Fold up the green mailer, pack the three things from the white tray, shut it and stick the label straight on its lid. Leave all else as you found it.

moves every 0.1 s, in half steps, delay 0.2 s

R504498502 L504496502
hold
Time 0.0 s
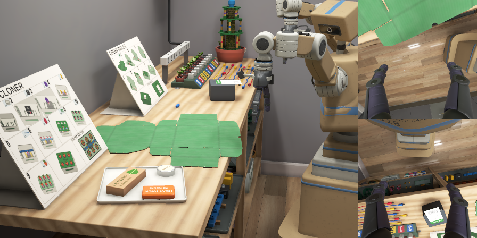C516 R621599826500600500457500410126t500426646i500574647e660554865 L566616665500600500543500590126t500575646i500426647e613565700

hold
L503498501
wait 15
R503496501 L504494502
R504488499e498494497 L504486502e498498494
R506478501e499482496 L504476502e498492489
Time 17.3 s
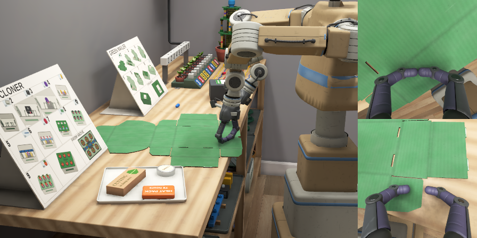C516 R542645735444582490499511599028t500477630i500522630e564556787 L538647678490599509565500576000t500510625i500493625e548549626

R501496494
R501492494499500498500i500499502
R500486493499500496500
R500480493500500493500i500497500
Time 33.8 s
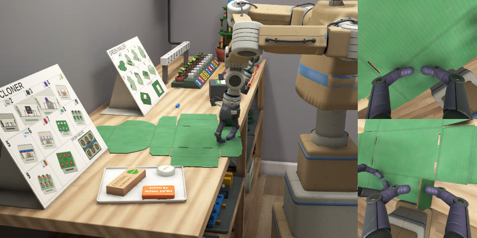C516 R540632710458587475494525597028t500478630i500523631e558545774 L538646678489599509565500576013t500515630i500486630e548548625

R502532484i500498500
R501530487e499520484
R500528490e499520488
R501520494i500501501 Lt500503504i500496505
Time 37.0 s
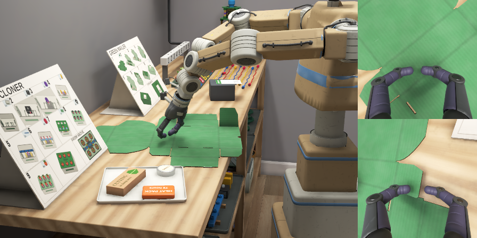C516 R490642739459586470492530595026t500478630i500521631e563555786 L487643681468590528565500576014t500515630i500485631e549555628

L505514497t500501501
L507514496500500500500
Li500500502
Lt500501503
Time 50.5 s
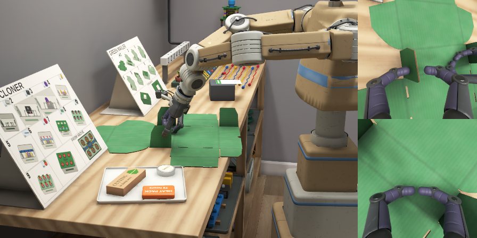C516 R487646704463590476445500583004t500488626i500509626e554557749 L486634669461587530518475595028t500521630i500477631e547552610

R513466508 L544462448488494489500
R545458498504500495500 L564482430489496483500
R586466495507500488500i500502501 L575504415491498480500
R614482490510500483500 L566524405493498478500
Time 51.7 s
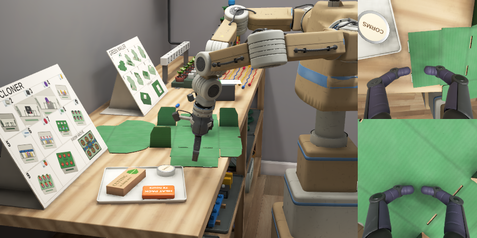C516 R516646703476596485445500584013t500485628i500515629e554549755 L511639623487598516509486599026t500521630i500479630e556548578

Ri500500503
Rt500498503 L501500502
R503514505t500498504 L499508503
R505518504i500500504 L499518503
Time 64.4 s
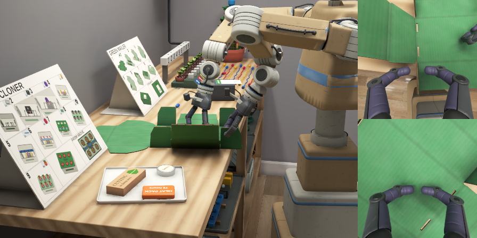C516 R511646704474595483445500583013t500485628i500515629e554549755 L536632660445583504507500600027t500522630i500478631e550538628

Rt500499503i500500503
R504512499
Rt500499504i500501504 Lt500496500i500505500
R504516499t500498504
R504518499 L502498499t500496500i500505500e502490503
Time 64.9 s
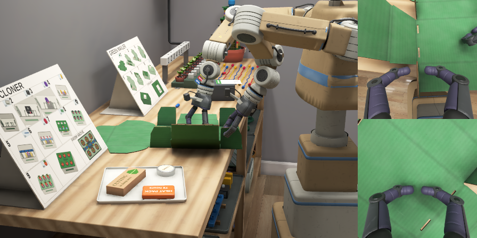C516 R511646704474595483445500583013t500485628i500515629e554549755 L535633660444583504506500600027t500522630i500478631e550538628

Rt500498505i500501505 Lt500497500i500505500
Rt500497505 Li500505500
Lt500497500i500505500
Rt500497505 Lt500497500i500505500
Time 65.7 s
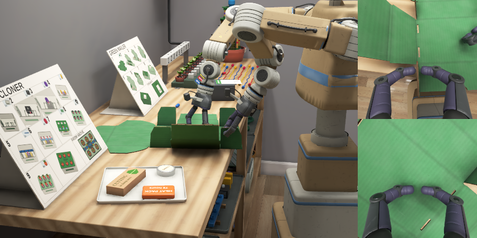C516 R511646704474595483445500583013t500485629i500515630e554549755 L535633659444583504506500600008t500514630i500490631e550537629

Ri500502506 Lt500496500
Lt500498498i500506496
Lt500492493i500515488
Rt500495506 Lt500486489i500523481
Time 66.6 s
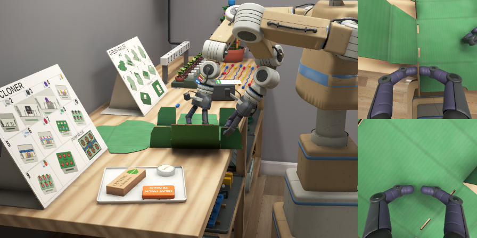C516 R511645704474595483445500583012t500485630i500514630e554549755 L535633660444583504506500600000t500509629i500495630e550537629

Rt500494506 L487510502499500477500
L481510501497500468500
L479506502499500462500
L478506503498500455500
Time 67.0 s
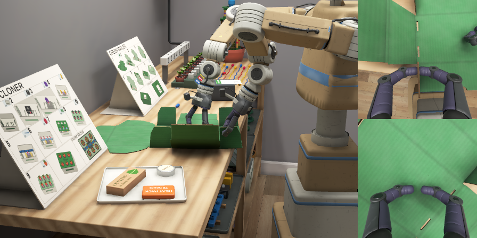C516 R511645704474595483445500584012t500485630i500515630e554549755 L534633660454589502506501600000t500509628i500494630e549537624

Ri500505506 L475504502498500455500
L473504504499500470500
Rt500493506 L472506505499500484500
L469508504496500493500
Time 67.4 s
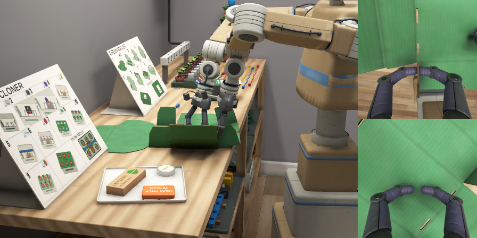C516 R511645704474595483445500584012t500486630i500515630e554549755 L530633660483599500506501600000t500509628i500494630e548536616

L466512504491498497500
L466518504489498498500
R507516500t500492505 L467522505489498498500
R507492500i500506505 L472526505492500498500
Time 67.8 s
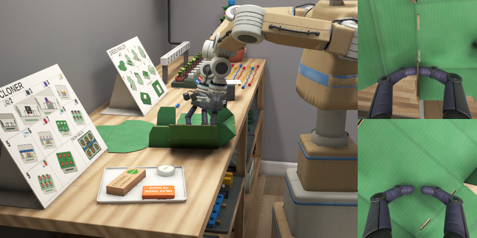C516 R511645704474595483445500584012t500485630i500514630e554549755 L524635660489599494507506600000t500509628i500494630e548537620

R507468503502502499500t500485505i500514505 L475528502492500498500
R499448513502514499500t500485503i500516502 L482526502493498500500
R495444528499528496500t500496497i500506497 L491524501496498501500
R487460545502544492500t500504496i500499496 L497526499
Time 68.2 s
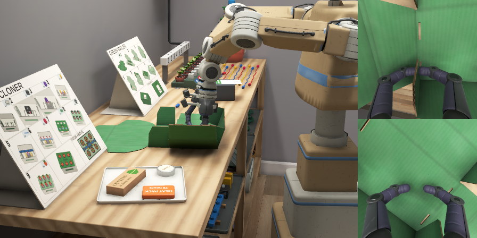C516 R511641705474595484447500585031t500474635i500523635e554547756 L518640661492599488507513599000t500509629i500494630e550542630

R479478558504558488500t500506496i500495496 L502526499e502532506
R473486560504562488500t500504498 Le500528500
R466488557503558491500 L506510498500500500500
R453492541503538493500
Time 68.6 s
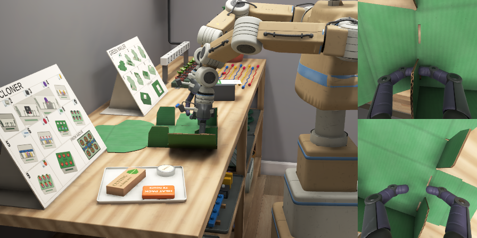C516 R507634716477597494481501598032t500475631i500524631e554542758 L516644661492599487506514599000t500509628i500494630e550547633

R445496525502520496500
R447496512
R463496503501502502500
R483494500
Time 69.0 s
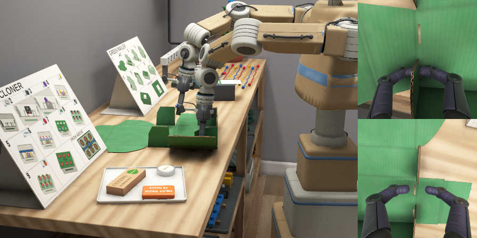C516 R496633724482598501506501600030t500476630i500523631e554545750 L516644661492599487506514599000t500509628i500494630e550548633

hold
hold
hold
hold
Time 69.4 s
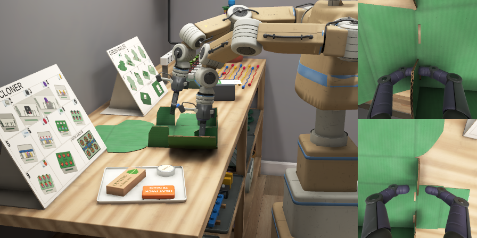C516 R492633724481598501506500600030t500476630i500523631e555548742 L516644661492599487506514599000t500509628i500494630e550548633

R506498501
R507498503
hold
Lt500486491i500525480
R507498500
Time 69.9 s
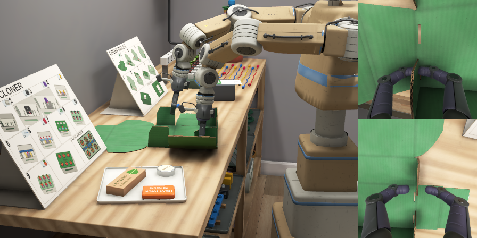C516 R492633724481598501506500600030t500476630i500523631e555548743 L516644661492599487506514599000t500509628i500494630e550548633

hold
Rt500503500i500495500
R501498502500502500500
R498498501i500495500
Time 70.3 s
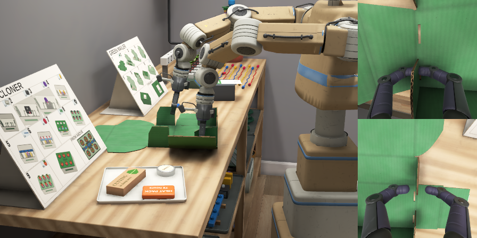C516 R492633724481598501506500600030t500476630i500523631e554547743 L516644661492599487506514599000t500509628i500494630e550548633

Rt500503500i500495500
R503496501t500503500i500495500
Rt500504500i500495500
Rt500504500i500495500
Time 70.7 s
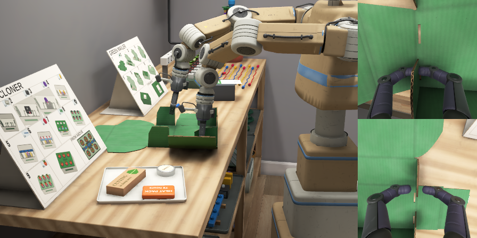C516 R491633724481598501507500600020t500480630i500517631e555548741 L516644661492599487506514599000t500509628i500494630e550548633

Rt500504500i500495500
Rt500504500i500495500
Rt500504500i500495500
Rt500504500i500495500
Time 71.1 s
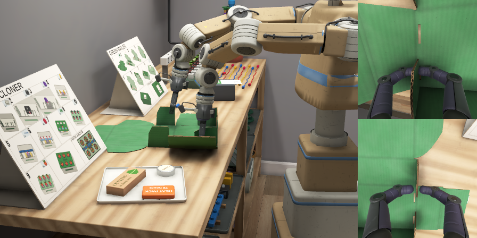C516 R491633725481598501507500600009t500485630i500511631e555548741 L516644661492599487506514599000t500509628i500494630e550548633

Rt500504500i500495500
Rt500505500
Rt500502498i500496497
Rt500508494i500486490
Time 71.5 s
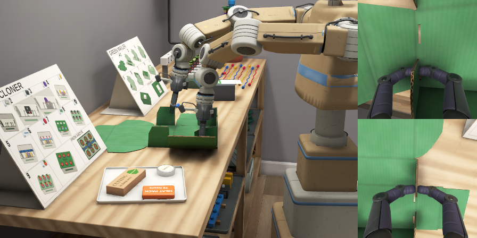C516 R491633725481598501507500600000t500489631i500506631e555548741 L516644661492599487506514599000t500509628i500494630e550548633

Rt500513489i500478482
Rt500515488i500477481
R506502498t500516489i500476481
R509508499501502502500
R514510500501500509500
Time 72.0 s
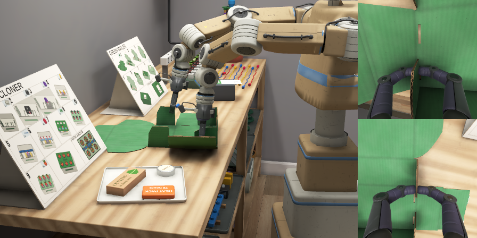C516 R491633725481598501507500600000t500491629i500505630e555548741 L516644661492599487506514599000t500509628i500494630e550548633

R519512499502500518500
R523512499502500528500
R525512498502498535500
R529512497504498541500
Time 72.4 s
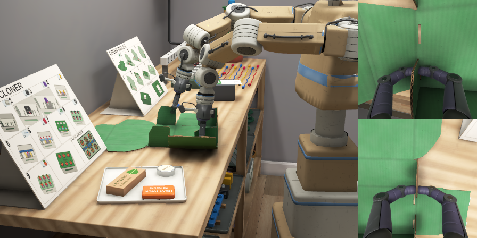C516 R492633725471596503508499600000t500491629i500505630e554546749 L516644661492599487506514599000t500509628i500494630e550548633

R531512496503500544500
R533514495504500548500
R535514495505498547500
R537514497
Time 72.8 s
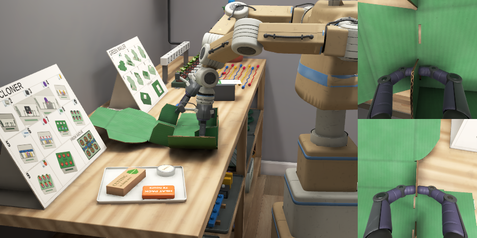C516 R495633724441581505508500600000t500491629i500505630e555546763 L517644661492599487506514599000t500509628i500494630e550548633

R534516496501500497500
R533520495498500482500
R533524495499498477500
R531528496499498474500
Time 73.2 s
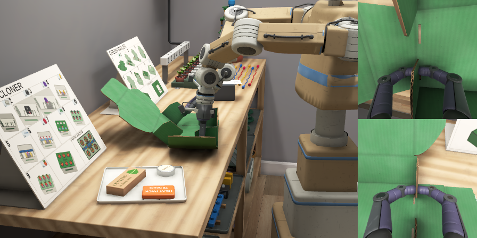C516 R501634724431572506508500600000t500491629i500505630e555550763 L517644661492599487506514599000t500509628i500494630e550548633

R527528496498500475500
R523528499498500482500
R521528498499500488500
R516524499499500496500
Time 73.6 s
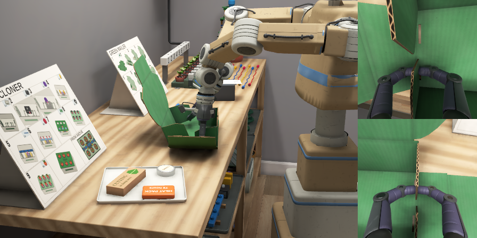C516 R507639723443582504508500600000t500491629i500505630e555550764 L517644661492599487506514599000t500509628i500494630e550548633

R512518499501500502500
R509514499501498509500
R509510499500498514500 L504506499
R507506500500500510500 L504500499
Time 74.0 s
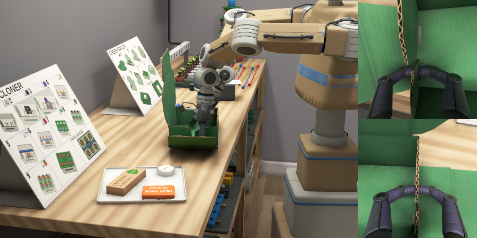C516 R508643723444582505508500600000t500491629i500505630e555553763 L517644661492599487506514599000t500509628i500494630e550548633

L504496499t500489494i500520485
R506504498 Lt500496498i500508496
Lt500501500i500499500
Lt500503499i500497500
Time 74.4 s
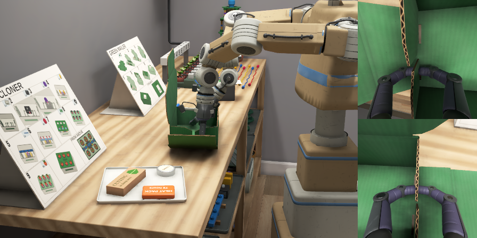C516 R508644723439579505508500600000t500491629i500505630e555554764 L517644661492599487506514599000t500509629i500495630e550548632

L504498499t500505500i500495500
Lt500507501i500492500
Lt500504501i500491500
Lt500501501i500492501
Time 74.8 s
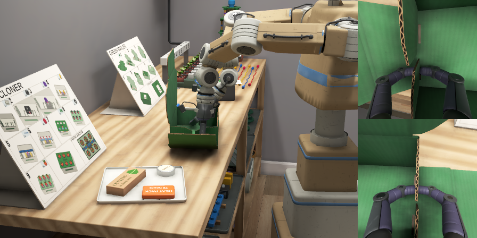C516 R508644723439579505508500600000t500491629i500505630e555554763 L517644661492599487506514599006t500513629i500491630e550548632

L502492499t500503500i500489500
L500468500503500501500t500508501i500486500
L500438500507500500500t500506500i500494500
L493412497512502499500t500514501i500488502
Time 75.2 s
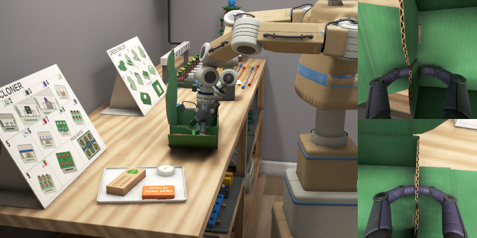C516 R508644723439579505508500600000t500491629i500505630e555554763 L517643661492599487506514599021t500517630i500480630e550547632

L489396495517502500500t500515506i500488507
L490392482519502504500t500513507
L494400466521502505500
L494422441523502506500
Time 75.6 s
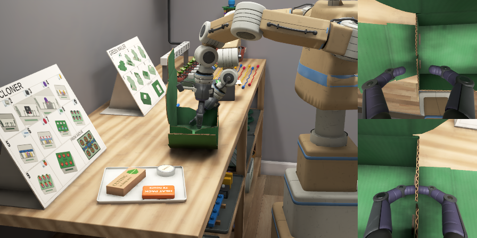C516 R508644723439579505508500600000t500491629i500505630e555554763 L515623661491600497507504600051t500534634i500466635e549535623

L490448417526504506500
L489484401525504505500
L489512391524504503500
L489524391524504503500
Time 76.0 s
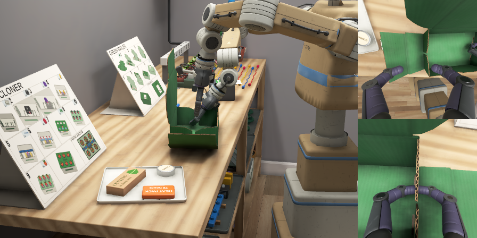C516 R508644723439579505508500600000t500491629i500505630e555554763 L512609647485598515510486599058t500537637i500463637e552526598

L488524397524504503500
L491518416519502504500
L494512438514502503500
L500506471
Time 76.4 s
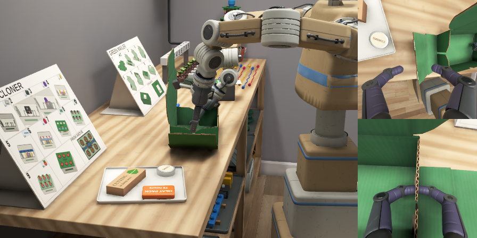C516 R509644723439579505508500600000t500491629i500506630e555554764 L509614624484593533514469594058t500537637i500463637e562534571

L500500493
L502496503500500500500
L502496503e498494504
hold
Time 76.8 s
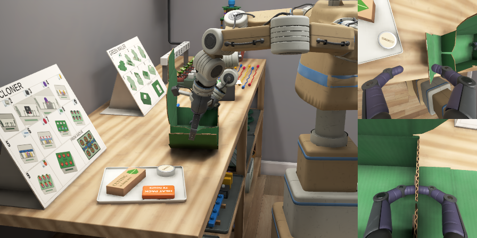C516 R509644723439579505508500600000t500491629i500505630e555554764 L509615618483591537515465592058t500537637i500463637e566537564

hold
L501532494
L502566484
L501572487
